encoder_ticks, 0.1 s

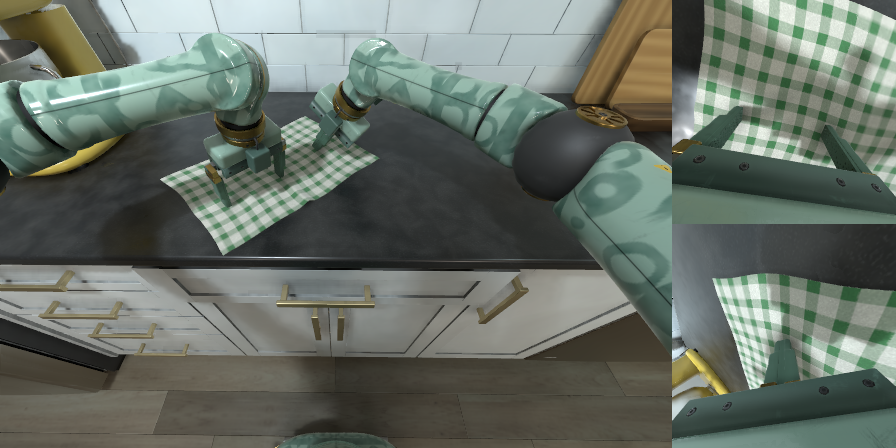R joints 102 5 -88 48 117 -68 -89, 703 39 181, 29 49 -82, -44 -69 -57, 0. L joints 104 31 -87 94 122 -120 -31, 566 159 180, 14 14 -98, 71 -71 0, 110. Torso joints 228. Base. Head 0 50. Camera 191 0 507, 64 0 -77, 0 -100 0
3205,2104,1052,2597,3378,1276,1034,0,3237,2395,1059,3123,3431,679,1694,110,228,0,0,2048,2048,2617

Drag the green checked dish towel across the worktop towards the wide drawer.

3198,2109,1064,2591,3373,1270,968,0,3246,2367,1044,3107,3453,693,1760,110,228,0,0,2048,2048,2617
